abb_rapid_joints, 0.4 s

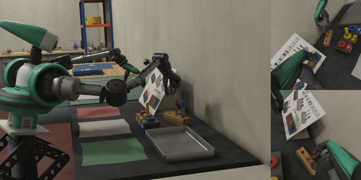R joints 87 49 -49 73 71 -77 0, 673 -322 168, -1 1 -100, 96 29 -1, 26, tips 15 27 124, 24 68 125, 7 68 125, -10 40 66, -21 39 60. L joints 110 18 -85 69 90 -63 5, 637 -40 180, 0 1 -100, -67 74 1, 96, tips 15 12 123, 21 -106 124, 4 -106 125, -13 -107 122, -28 -104 102. Torso joints 173. Base. Camera -471 -1638 526, 56 80 -19, 81 -58 -5
T_ROB_R: MoveAbsJ [86.5,48.9,-49.5,73.0,71.0,-76.6,-0.1], vmax, fine, tool0;
T_ROB_R: g_MoveTo 25.9;
T_ROB_R: Set_thumb [15.0,26.6,124.1];
T_ROB_R: Set_index [23.6,67.6,125.5];
T_ROB_R: Set_middle [6.6,67.5,125.0];
T_ROB_R: Set_ring [-9.8,39.9,65.8];
T_ROB_R: Set_little [-21.1,39.2,59.6];
T_ROB_L: MoveAbsJ [109.5,17.9,-84.7,69.4,90.5,-62.9,5.0], vmax, fine, tool0;
T_ROB_L: g_MoveTo 96.0;
T_ROB_L: Set_thumb [15.1,12.0,123.1];
T_ROB_L: Set_index [21.1,-105.7,124.2];
T_ROB_L: Set_middle [4.0,-106.2,125.3];
T_ROB_L: Set_ring [-12.5,-106.9,121.6];
T_ROB_L: Set_little [-28.1,-104.4,102.2];
Set_torso [173.0];
Set_base [0.0,0.0,0.0];

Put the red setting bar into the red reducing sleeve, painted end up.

T_ROB_R: MoveAbsJ [91.1,41.8,-50.3,58.8,68.8,-75.5,-6.8], vmax, fine, tool0;
T_ROB_R: g_MoveTo 25.5;
T_ROB_R: Set_thumb [14.6,26.7,124.5];
T_ROB_R: Set_index [23.7,67.6,125.5];
T_ROB_R: Set_middle [6.6,67.4,125.0];
T_ROB_R: Set_ring [-9.8,39.9,66.0];
T_ROB_R: Set_little [-20.8,39.2,59.6];
